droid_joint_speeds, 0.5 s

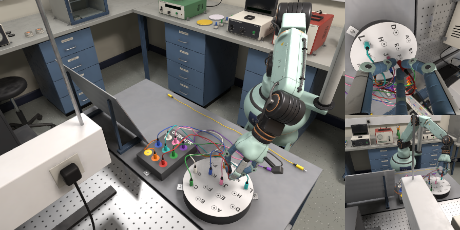R joints -25 26 81 -36 52 83, 595 167 143, 41 -25 -88, 67 -57 48, 14, tips 0 -23 146, 11 0 143, -11 0 143. Torso joints 232. Base. Camera 1043 399 766, -53 -57 -63, -70 71 -4

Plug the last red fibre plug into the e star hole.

[0.01, 0.19, 0.00, -0.37, -0.12, 0.17, 1.00, 0.000, 0.000, 0.000, 0.000, 0.000, 0.000, 0.000, 0.000, 0.000, 0.000, 0.000, 0.000, 0.000]
